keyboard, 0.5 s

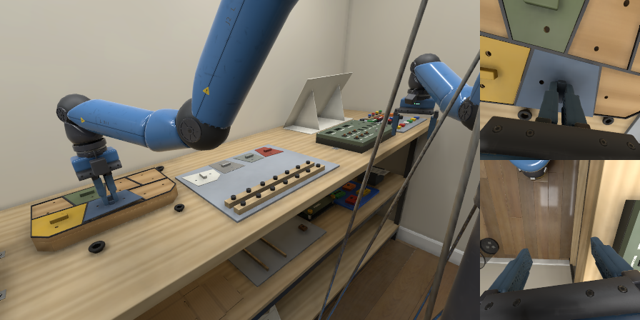R 592 276 834, 0 100 0, -79 0 62, 94. L -356 303 542, 6 100 -2, 77 -4 63, 12. Base. Camera 364, -2 38 93, 100 6 0

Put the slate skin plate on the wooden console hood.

L> d2 f5 i1 j3 x12
